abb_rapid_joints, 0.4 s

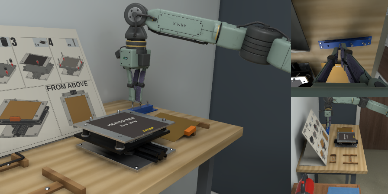R joints -17 105 -90 51 -78 99 35, 712 450 68, 1 0 -100, 55 -84 0, 6. Torso joints 584. Base. Camera -159 628 259, 95 -24 -21, -23 -97 5
MoveAbsJ [-16.7,105.2,-89.9,50.8,-78.5,99.5,35.3], vmax, fine, tool0;
g_MoveTo 6.5;
Set_torso [584.1];
Set_base [0.0,0.0,0.0];

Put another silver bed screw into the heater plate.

MoveAbsJ [-19.9,108.4,-88.0,50.9,-77.0,102.8,29.1], vmax, fine, tool0;
g_MoveTo 4.1;
